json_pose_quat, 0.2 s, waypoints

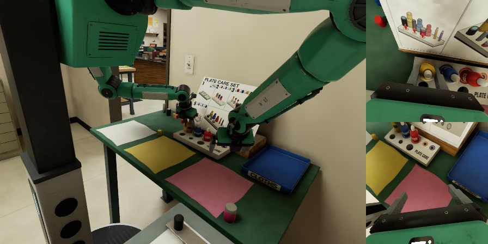R 357 -355 146, 40 38 -83, 71 -71 1, 110. L 548 0 70, 34 0 -94, 0 -100 0, 37. Base. Camera -231 -664 507, 68 63 -38, 69 -72 6
{"right": {"position": [0.357, -0.355, 0.146], "rotation": [0.105, -0.883, -0.369, -0.270], "gripper": 0.110}, "left": {"position": [0.548, 0.000, 0.070], "rotation": [0.002, -0.985, 0.000, -0.174], "gripper": 0.037}, "base": [0.000, 0.000, 0.000]}

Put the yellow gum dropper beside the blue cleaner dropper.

{"right": {"position": [0.356, -0.354, 0.146], "rotation": [0.104, -0.884, -0.369, -0.268]}, "left": {"position": [0.547, 0.000, 0.060], "rotation": [0.001, -0.984, -0.005, -0.176], "gripper": 0.032}, "base": [0.001, 0.000, 0.000]}
